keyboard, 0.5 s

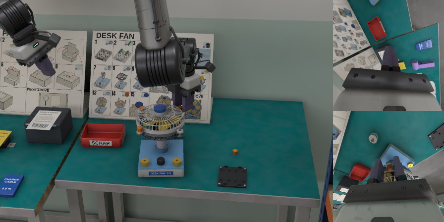R 31 721 1311, 0 100 -1, 70 0 -72, 27. L -333 559 1221, 36 93 11, -62 33 -71, 0. Base. Camera 873, -1 49 87, 100 3 0

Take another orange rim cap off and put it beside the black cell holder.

R> r3 x27
